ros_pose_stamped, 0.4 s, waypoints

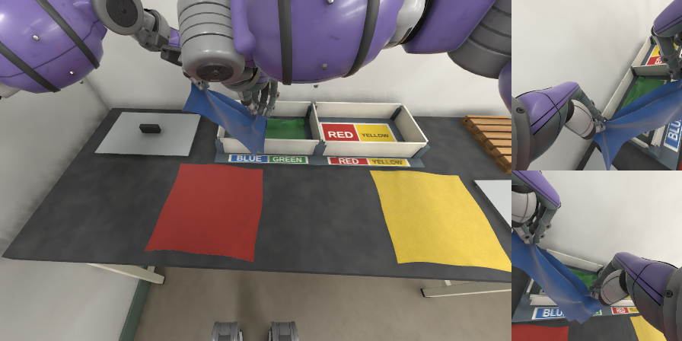R 529 0 198, 10 -6 -99, 87 -48 12, 0, tips 17 44 123, 22 52 126, 6 49 124, -13 47 122. L 637 132 197, 10 -6 -99, -81 58 -11, 0, tips 17 -35 124, 21 -50 126, 4 -46 125, -13 -47 122. Base. Head 0 54. Camera 169 0 470, 58 0 -81, 0 -100 0
right_pose: {position: {x: 0.5289, y: 0.0000, z: 0.1978}, orientation: {x: 0.858, y: 0.510, z: 0.029, w: 0.053}}
right_gripper: {position: 0.0000}
right_thumb: {thumb_x: 0.0168, thumb_y: 0.0438, thumb_z: 0.1227}
right_index: {index_x: 0.0220, index_y: 0.0521, index_z: 0.1262}
right_middle: {middle_x: 0.0061, middle_y: 0.0494, middle_z: 0.1242}
right_ring: {ring_x: -0.0129, ring_y: 0.0473, ring_z: 0.1220}
left_pose: {position: {x: 0.6368, y: 0.1323, z: 0.1972}, orientation: {x: -0.455, y: 0.889, z: -0.049, w: 0.029}}
left_gripper: {position: 0.0000}
left_thumb: {thumb_x: 0.0173, thumb_y: -0.0355, thumb_z: 0.1239}
left_index: {index_x: 0.0213, index_y: -0.0499, index_z: 0.1255}
left_middle: {middle_x: 0.0040, middle_y: -0.0458, middle_z: 0.1250}
left_ring: {ring_x: -0.0126, ring_y: -0.0469, ring_z: 0.1218}
base: {forward: 0.0000, left: 0.0000, turn_left: 0.000}
head: {pan: 0.001, tilt: 0.949}

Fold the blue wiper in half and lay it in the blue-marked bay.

right_pose: {position: {x: 0.5287, y: -0.0002, z: 0.1980}, orientation: {x: 0.859, y: 0.509, z: 0.028, w: 0.053}}
right_thumb: {thumb_x: 0.0200, thumb_y: 0.0755, thumb_z: 0.1046}
right_index: {index_x: 0.0184, index_y: 0.0273, index_z: 0.1141}
right_middle: {middle_x: 0.0052, middle_y: 0.0408, middle_z: 0.1196}
right_ring: {ring_x: -0.0129, ring_y: 0.0474, ring_z: 0.1221}
left_pose: {position: {x: 0.6363, y: 0.1324, z: 0.1976}, orientation: {x: -0.455, y: 0.889, z: -0.050, w: 0.029}}
left_thumb: {thumb_x: 0.0201, thumb_y: -0.0714, thumb_z: 0.1058}
left_index: {index_x: 0.0183, index_y: -0.0259, index_z: 0.1131}
left_middle: {middle_x: 0.0053, middle_y: -0.0356, middle_z: 0.1188}
left_ring: {ring_x: -0.0126, ring_y: -0.0471, ring_z: 0.1218}
base: {forward: 0.0006, left: 0.0024, turn_left: -0.065}
